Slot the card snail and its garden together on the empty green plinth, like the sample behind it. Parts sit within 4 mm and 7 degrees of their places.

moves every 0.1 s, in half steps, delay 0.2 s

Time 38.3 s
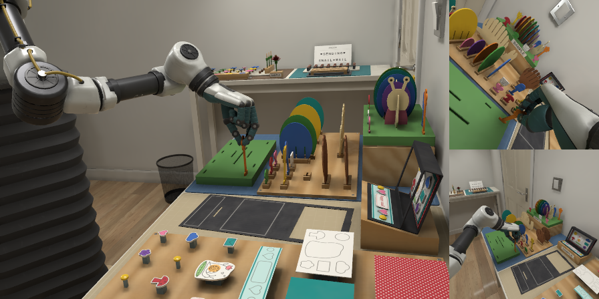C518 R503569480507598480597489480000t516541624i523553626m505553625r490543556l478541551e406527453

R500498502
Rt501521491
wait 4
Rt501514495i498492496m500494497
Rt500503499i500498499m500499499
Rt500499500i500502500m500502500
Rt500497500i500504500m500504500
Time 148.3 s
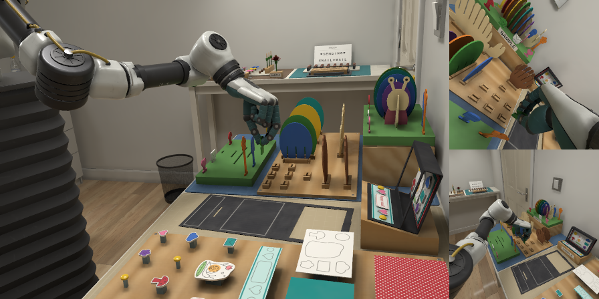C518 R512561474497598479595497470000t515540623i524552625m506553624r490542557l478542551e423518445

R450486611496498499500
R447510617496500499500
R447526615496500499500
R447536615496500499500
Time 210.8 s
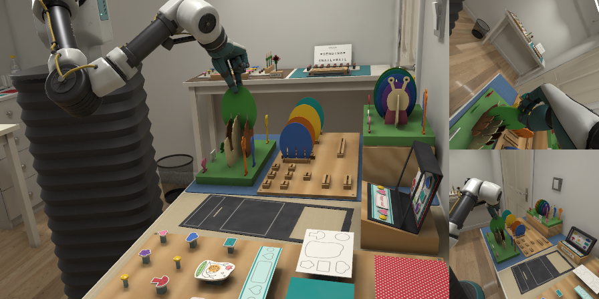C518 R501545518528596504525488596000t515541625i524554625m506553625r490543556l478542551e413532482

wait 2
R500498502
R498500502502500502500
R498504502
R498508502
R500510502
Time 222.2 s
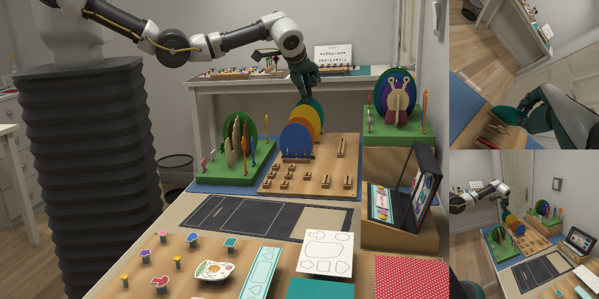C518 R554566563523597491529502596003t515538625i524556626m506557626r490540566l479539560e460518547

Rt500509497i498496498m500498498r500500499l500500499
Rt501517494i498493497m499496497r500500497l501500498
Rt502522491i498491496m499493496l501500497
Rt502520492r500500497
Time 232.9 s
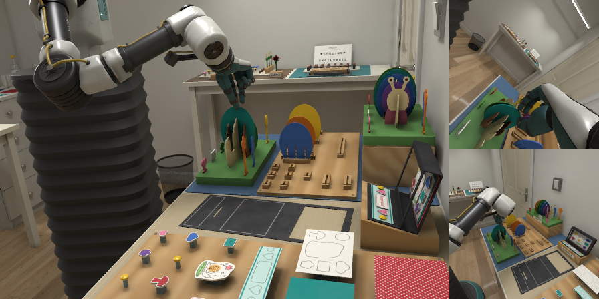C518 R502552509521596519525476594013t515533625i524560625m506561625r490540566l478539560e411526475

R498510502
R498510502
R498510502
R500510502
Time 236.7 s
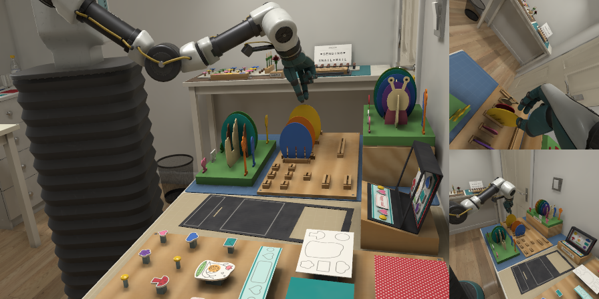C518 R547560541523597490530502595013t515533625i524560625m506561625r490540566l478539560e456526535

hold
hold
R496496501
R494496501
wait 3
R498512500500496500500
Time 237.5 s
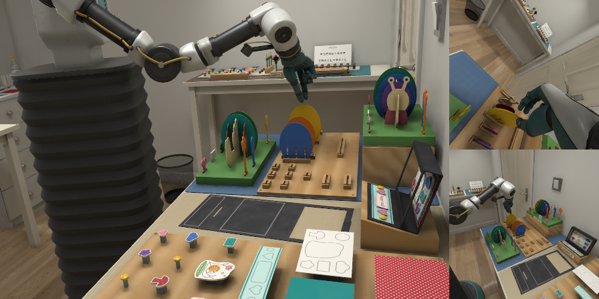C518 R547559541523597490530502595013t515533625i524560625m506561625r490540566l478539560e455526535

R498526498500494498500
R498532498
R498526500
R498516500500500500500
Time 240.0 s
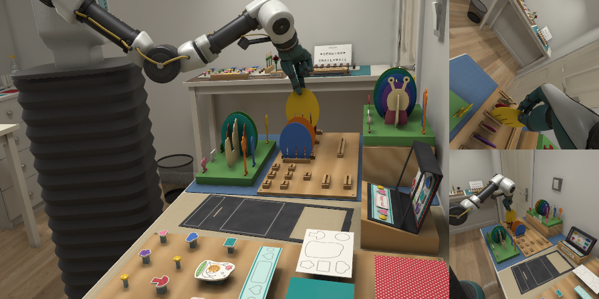C518 R543549539524597492528501596000t514541624i524553626m506554625r490541558l479540553e454527532

R394446455508500499500
R392452455
R390454454506500501500r499501499l500501499
R394458457506498501500
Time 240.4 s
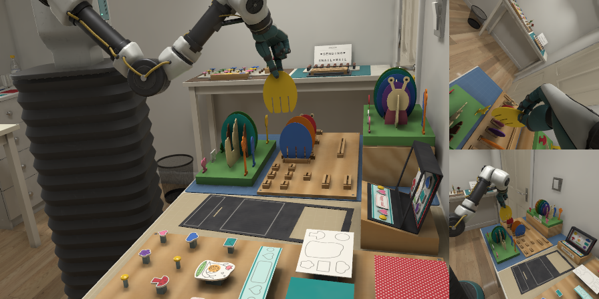C518 R524538531526596495528497596000t514541624i524553626m506554625r490542557l479541552e443535518

R401462460508498501500
R422480472
R450506485
R476520498
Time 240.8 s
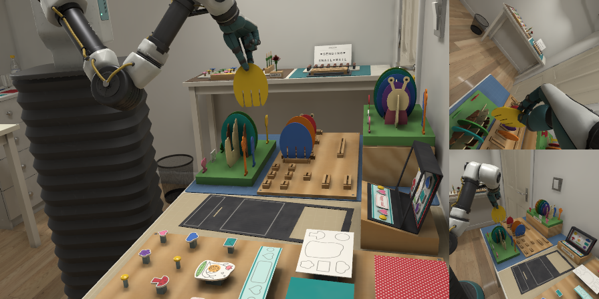C518 R505531523526596499528494596000t514541624i524553626m506554625r490542556l478542551e428534493

R493516503502500500500
R500506502
hold
hold
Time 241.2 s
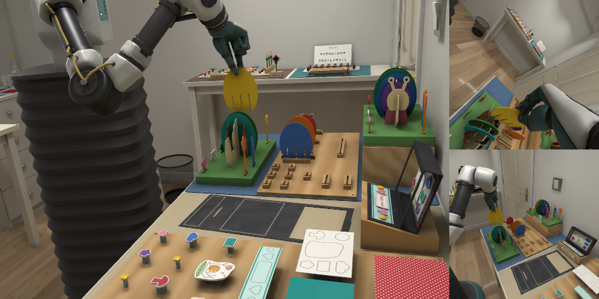C518 R502534522526597500528493596000t514541624i524553626m506554625r490542556l478542551e422534489

hold
hold
hold
hold
hold
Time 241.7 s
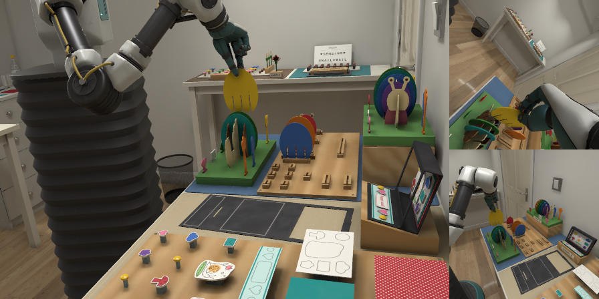C518 R502535522526597500528493596000t514541624i524553626m506554625r490542556l478542551e422534488

R501498504
hold
hold
hold
R497496504499504504500
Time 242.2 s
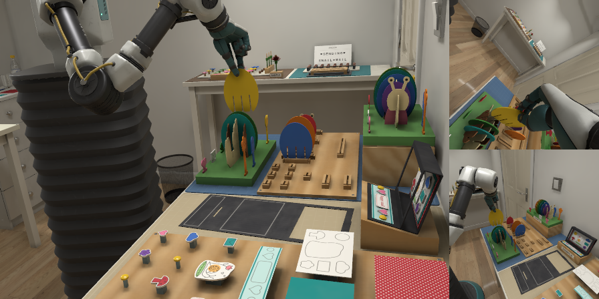C518 R503535522526597500528493596000t514541624i524553626m506554625r490542556l478542551e422534489

R497500506499506508500
R497510506499504508500
R499524504
R500536502
R498540502
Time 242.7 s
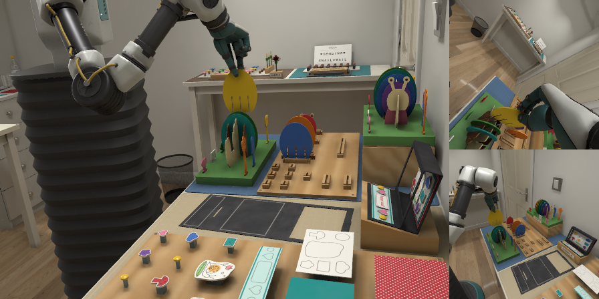C518 R502536522522598499530494595000t514541624i524553626m506554625r490542556l478542551e423535492

R498538502
R498534502
R500522502
R500512502
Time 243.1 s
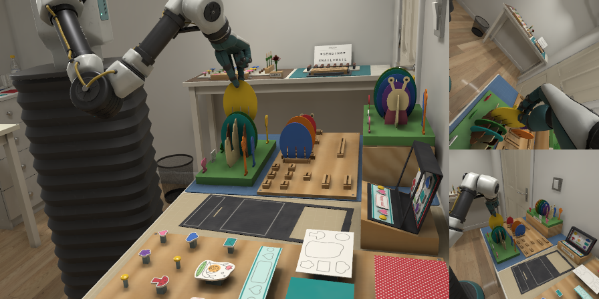C518 R502544522522598499530494595000t514542624i524553626m506554625r490542556l478542551e420538494

hold
hold
hold
hold
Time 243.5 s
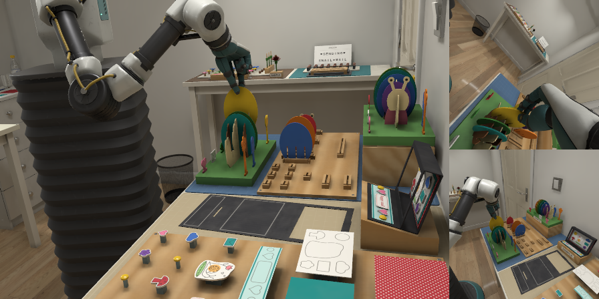C518 R502546522522598499530494595000t514542624i524553626m506554625r490542556l478542551e419539494

hold
R500498502502502500500
R500500502
R500504502502502502500
R498508502
R500510502
R500510502
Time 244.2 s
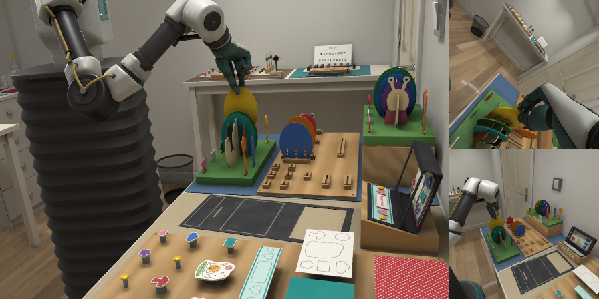C518 R502547522521598500532494595000t514542624i524553626m506554625r490542556l478542551e419539494

R500510502
R500510502
R499510504
R499510504
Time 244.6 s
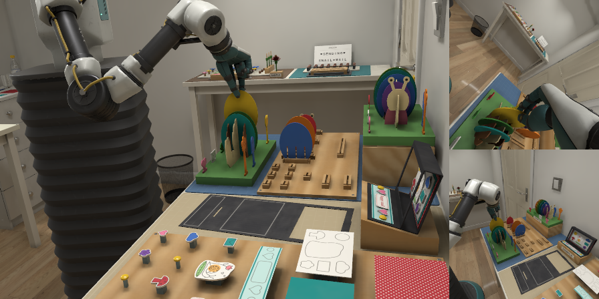C518 R502549522521598500532494595000t514542624i524553626m506554625r490542556l478542551e418540495

R499510504
R500510502
R500510502
R500512502
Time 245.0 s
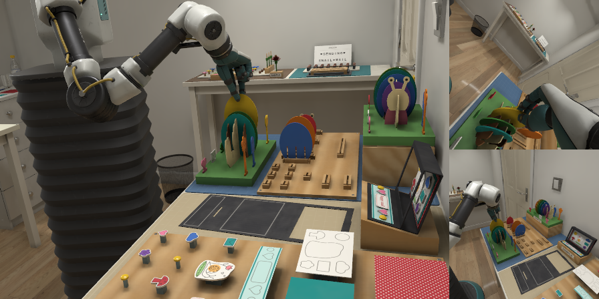C518 R502552522521598500532494595000t514541624i524553626m506554625r490542556l478542551e417540496

R500512502
R500510502
R500510502
R500510502
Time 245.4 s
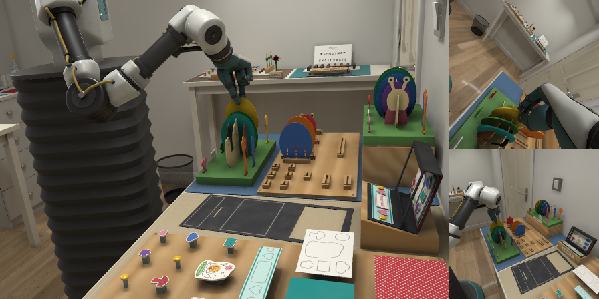C518 R502554522521598500532494595000t514541624i524553626m506554625r490542556l478542551e416541497

R500510502
R499510504
R499508504
hold
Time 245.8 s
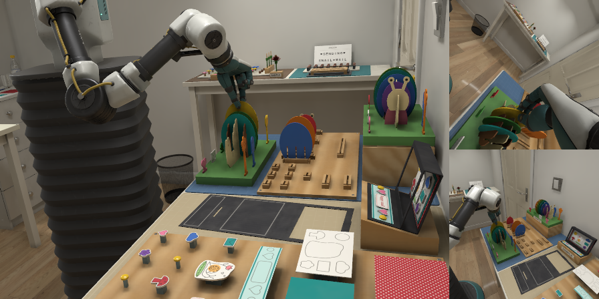C518 R502556522521598500532494595000t514542624i524553626m506554625r490542556l478542551e415542497

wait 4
Rt501509497i499494498m500496498
Rt500501500i500499500m500499500
Rt500498500i500502500m500502500
Rt500496500i500505500m500504500
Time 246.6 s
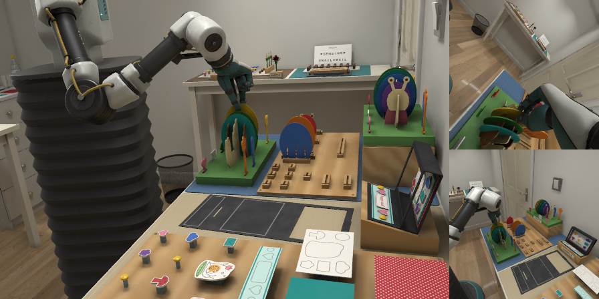C518 R502557522521598500532494595000t514541625i524553626m506554625r490542556l478542551e415542498

Rt500493499i500508499m500508499r500499502l500499501
Rt501493499m500505500r501497503l500500503
Rt501496500i500503500m500502501r500499506l500499503
Rr500499504l501497504
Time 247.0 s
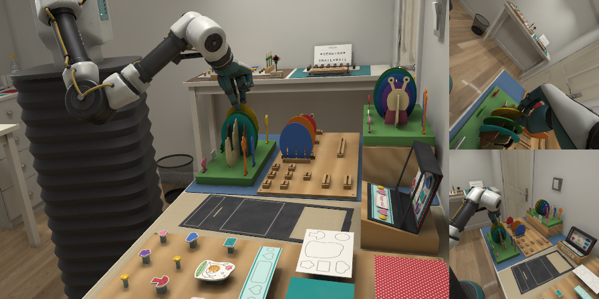C518 R502557522521598500532494595010t514535624i524559625m506560624r490542557l478541552e415542498

R500486502r500500503l501498505
R500468502t500498501r500500502
R505454509496498501500r500500502
R509458520491496503500r500500502l500500502
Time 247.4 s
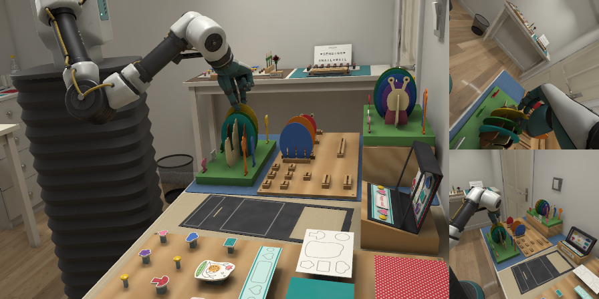C518 R502556522520598500532494595013t515533624i524561626m506561626r490540562l479539557e416541497

R512476524489496502500t500501500r500500502
R509500520r500500502
R504514511496498501500
R501512504
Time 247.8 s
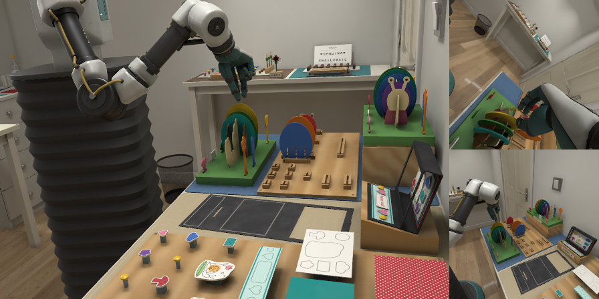C518 R504550525519598495530499595013t515533625i524561626m506561626r490540565l478539560e423543505

R500504502
hold
hold
hold
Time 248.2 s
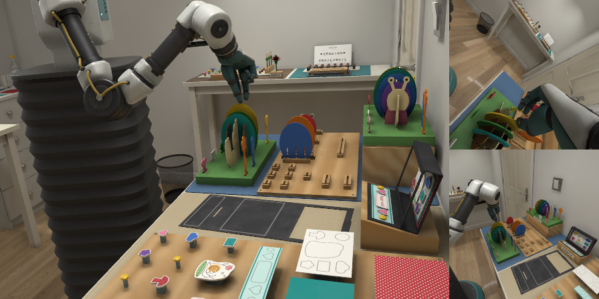C518 R504553525519598494529500596013t515533625i524561626m506561626r490540566l478539560e423543507

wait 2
R498498502
R498498500
R496498499
R498502500
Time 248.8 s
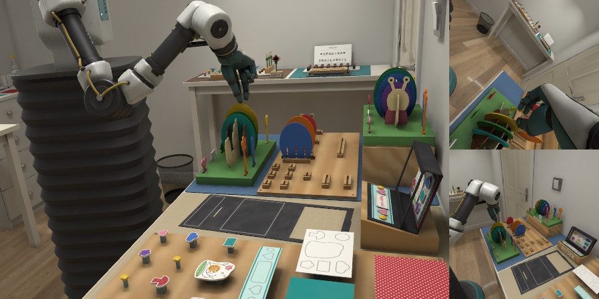C518 R504553526519598494529500596013t515533625i524561626m506561626r490540566l478539560e423543506

R498506502
R499510504
R497510504
R497512504
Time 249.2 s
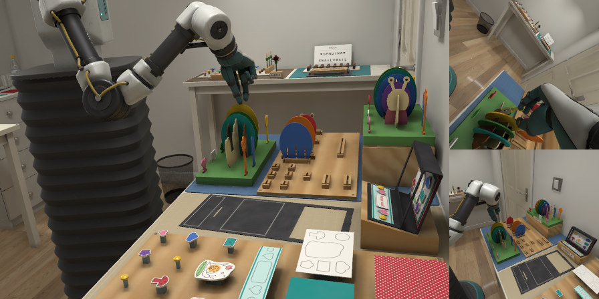C518 R504554525519598494529500596013t515533625i524561626m506561626r490540566l478539560e422544506

R498510502
R500510502t501500500
R500510502t501500499
R499510504
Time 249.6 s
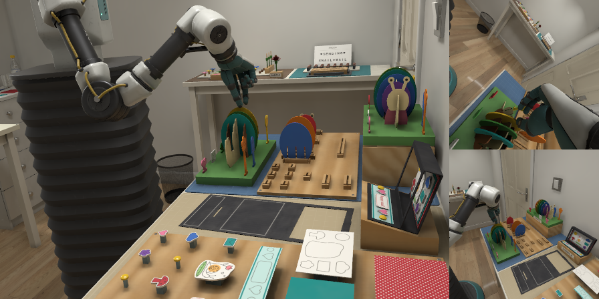C518 R504556525519598494529500596013t514533625i524561626m506561626r490540566l478539560e421544507

R499510504
Rt501499500
hold
hold
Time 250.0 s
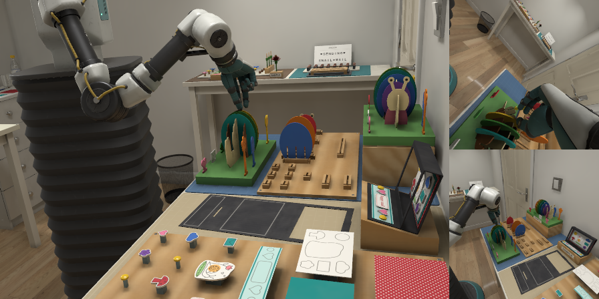C518 R504558525519598494529500596013t514533624i524561626m506561626r490540566l478539560e420545508

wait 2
R499494504t502500501
R501486504
R501480504
R505476505
R522488512500498498500t499500500
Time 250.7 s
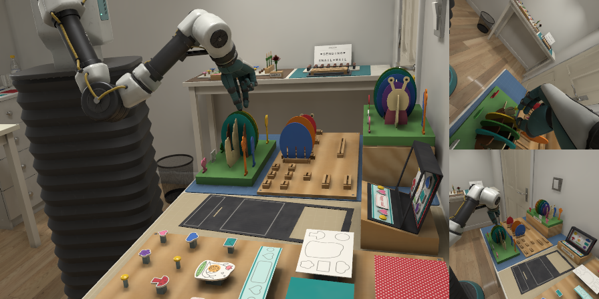C518 R504557526519598494529500596013t516533625i524561626m506561626r490540566l478539560e421544508

R544500524502496498500
R571514537505496497500
R588518544507496495500
R597520550507496495500
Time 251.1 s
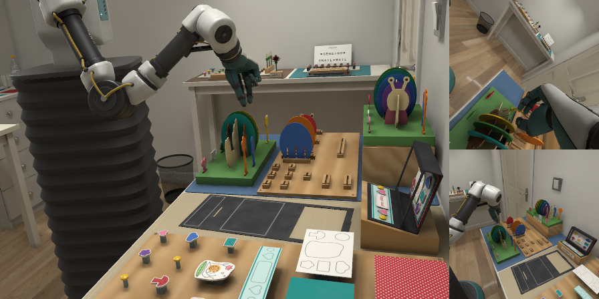C518 R510556528520598496528498596013t515533625i524561626m506561626r490540566l478539560e429543515

R599520550507494495500
R599520550505494495500
R597520548505494493500
R590518544505494493500
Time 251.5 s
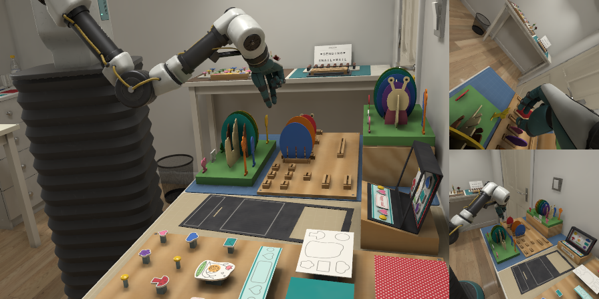C518 R529561537522598502524493597013t515533625i524561626m506561626r490540566l478539560e444537526

R577516538505496495500
R554520526505498497500
R530522515
R511518506
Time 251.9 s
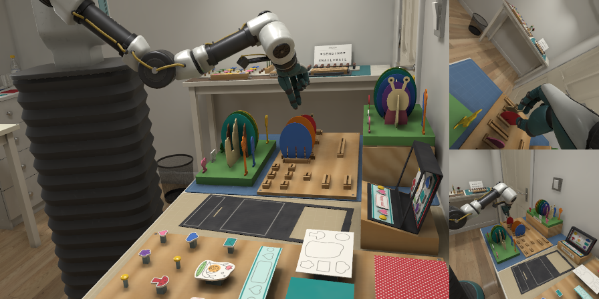C518 R546565545524597506520489597013t515533625i524561626m506561626r490540566l478539560e456526531

R503506505
R500500502
R498498502500500498500
hold
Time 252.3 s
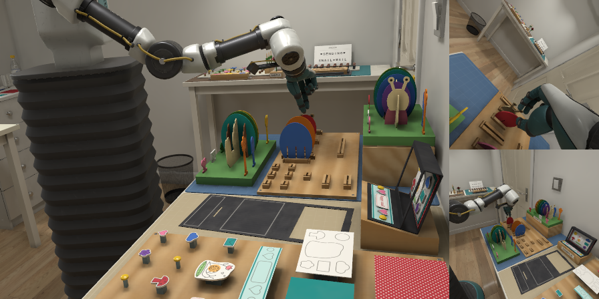C518 R549568547525597507520488597013t515533625i524561626m506561626r490540566l478539560e457524532

hold
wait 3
R496496501
hold
hold
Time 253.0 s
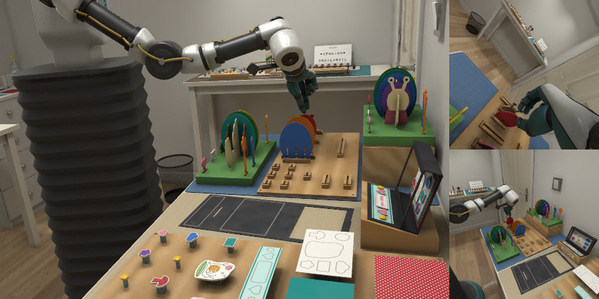C518 R549568547526596507520487597013t515533625i524561626m506561626r490540566l478539560e457524531

hold
R498510500
R498524498502502498500
R498532498
R498526500502502498500
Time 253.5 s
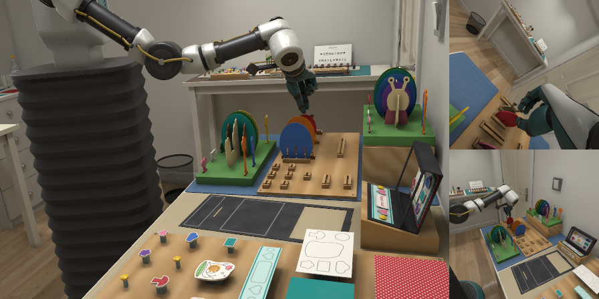C518 R549570546526596507520487597013t515533625i524561626m506561626r490540566l478539560e457525531

R498514502
hold
hold
hold
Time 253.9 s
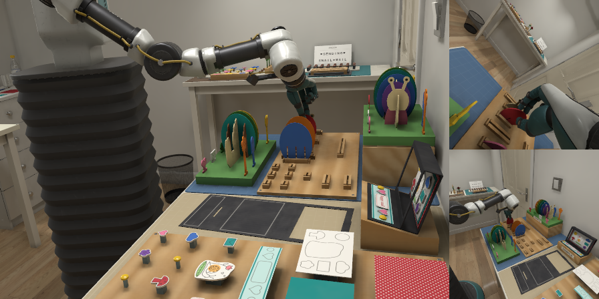C518 R549575546526596508521486597013t515533625i524561626m506561626r490540566l478539560e456525531

Rt500506500i500494500m501494500
hold
Rt500506500i500493500m500494500
Rt500505500i500494500m500494500
Rt500503499i499497499m500498499
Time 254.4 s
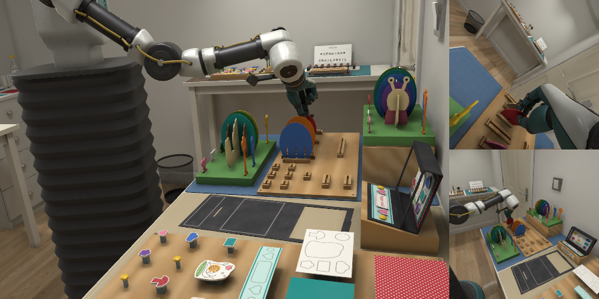C518 R549575546526596508521486597002t515538625i524555626m507555626r490540566l478539560e456525531

Rt501510496i498495497m499496497r500500498l501500498
Rt502517493i498493496m499494496r500500497
Rt502518492i498491496m499492496r500500497l501500497
Rt502517493i498490496r500500497
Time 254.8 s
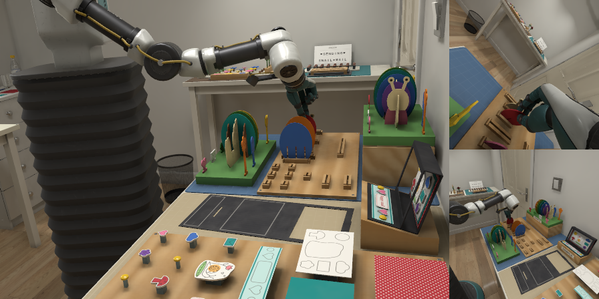C518 R549575546526596508521486597000t515541624i523554625m506553625r490540564l479539558e456525531

R498492502r500500497l501500497
R498468502r500500497
R496440501r500500497l500500498
R488410498r500501497l500500498
